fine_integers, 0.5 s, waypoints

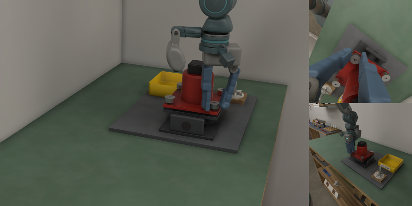R 520 152 89, 0 0 -100, 81 59 0, 24. Camera 40 1086 488, 53 -77 -36, -82 -58 4
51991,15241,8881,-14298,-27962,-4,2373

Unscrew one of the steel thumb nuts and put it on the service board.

50645,15156,8962,1697,-31330,57,0
